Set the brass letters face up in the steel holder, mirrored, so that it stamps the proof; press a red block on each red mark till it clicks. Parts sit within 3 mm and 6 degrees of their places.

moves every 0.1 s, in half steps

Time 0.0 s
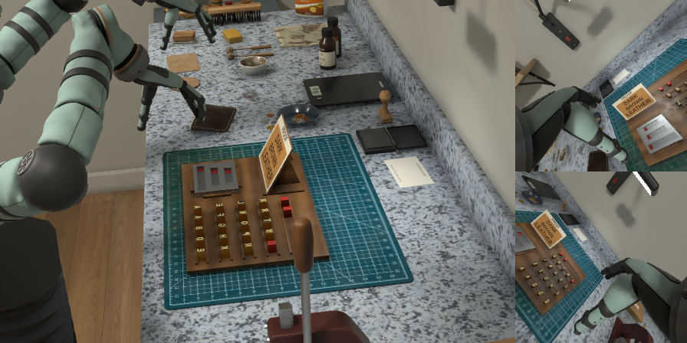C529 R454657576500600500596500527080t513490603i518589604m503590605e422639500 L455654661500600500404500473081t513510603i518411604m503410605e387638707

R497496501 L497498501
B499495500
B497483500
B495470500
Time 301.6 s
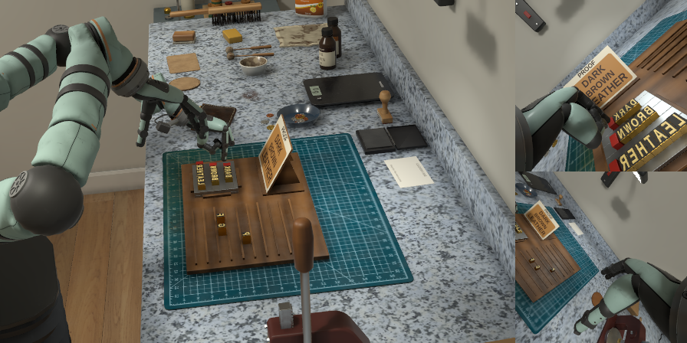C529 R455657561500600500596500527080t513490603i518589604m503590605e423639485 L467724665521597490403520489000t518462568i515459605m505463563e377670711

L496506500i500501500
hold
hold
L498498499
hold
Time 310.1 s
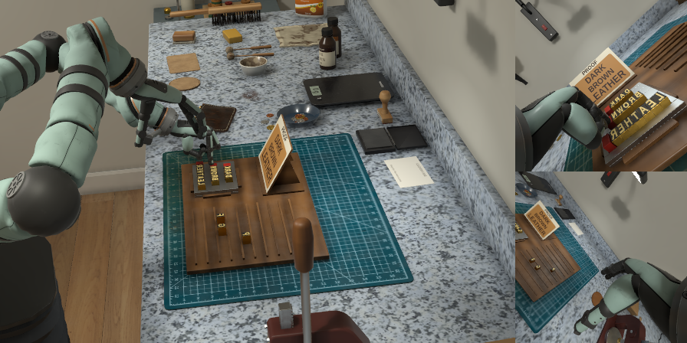C529 R455657561500600500596500527080t513490603i518589604m503590605e424640485 L460726666532594492405531490000t518463568i515461604m505463563e369675715

L502508501
L502498501
L500492500
L497486501i499494501
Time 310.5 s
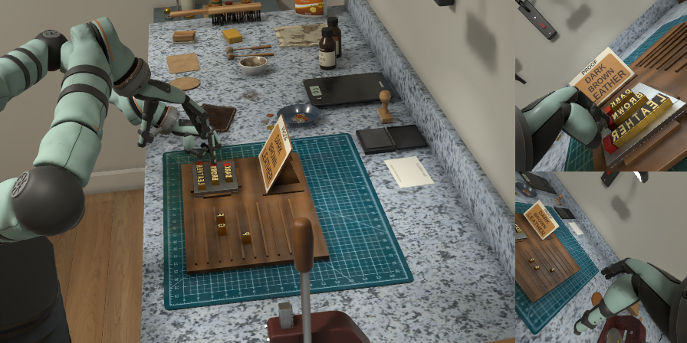C529 R456657562500600500596500527080t513490603i518589604m503590605e424640485 L461726666530595491405529490000t518463568i514456606m505463563e369674715

L493484501i500499500
L492488498i500503499
Li500502499
hold
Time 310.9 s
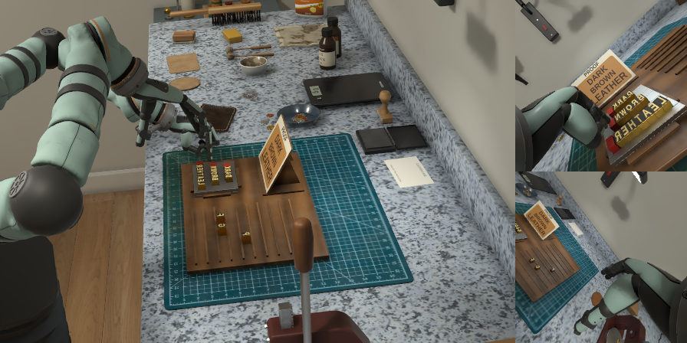C529 R455657561500600500596500527080t513490603i518589604m503590605e423639485 L460724666531595492405530490000t518463568i515461604m505463563e368673715

hold
L486496504i500499500
L473494508i500499500
L466496511i500499500
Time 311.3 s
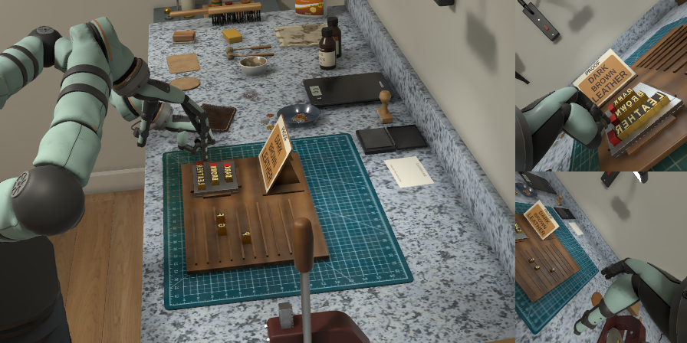C529 R456657561500600500596500527080t513490603i518589604m503590605e423639485 L456724668531595491405530490000t518463568i515462604m505463563e366672716

L466500511i500499500
L478504506i500499500
L490508501
L498508499i500499500
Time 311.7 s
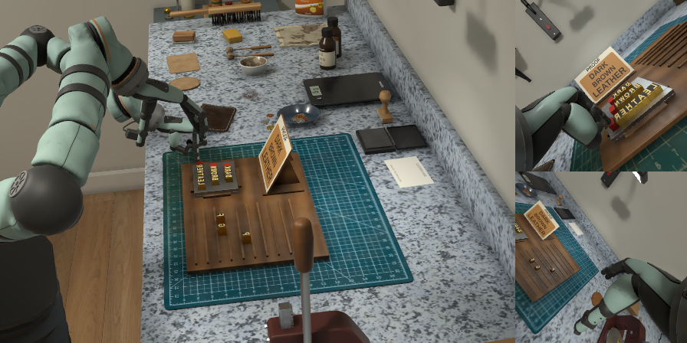C529 R455657561500600500596500527080t513490603i518589604m503590605e423639485 L453725669531595491405530490000t518463568i515462604m505463563e362672717

L501508498
L498508499
L498510499i500499500
L498514499
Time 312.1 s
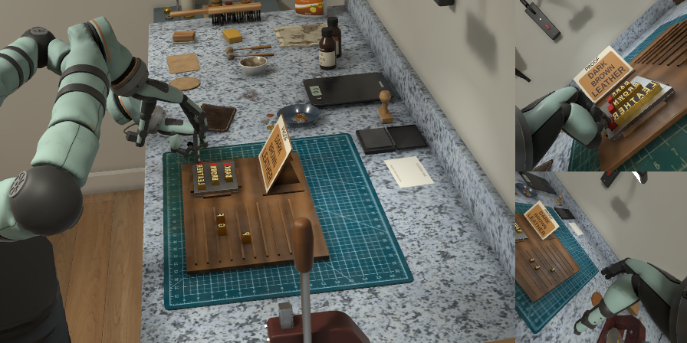C529 R455657561500600500596500527080t513490603i518589604m503590605e423639485 L453726669531595492405530490000t518463568i515462604m505463563e362673717

L498518499
L501520498i499499500
L501522498
Li499498501
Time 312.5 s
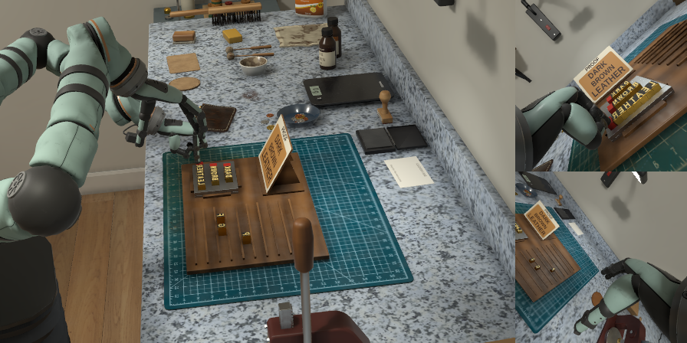C529 R455657561500600500596500527080t513490603i518589604m503590605e424639485 L453727669532594492405531490000t518463568i515462604m505463563e362674717

hold
Li499497501
Li499496501
L502516501i499495501
L500506500
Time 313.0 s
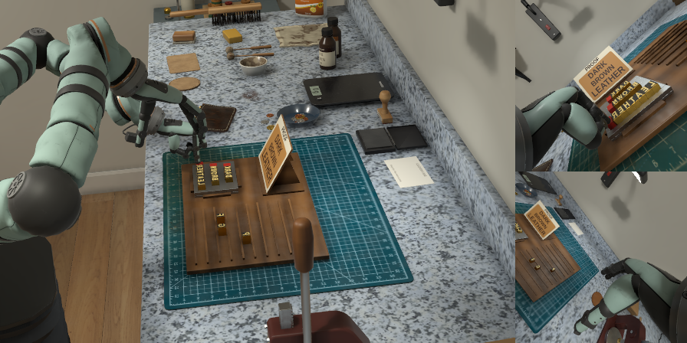C529 R455657561500600500596500527080t513490603i518589604m503590605e424640485 L452727669531595492405530490000t518463568i515461604m505463563e362674717

L500498500
L500490500
L497482501
L494480499
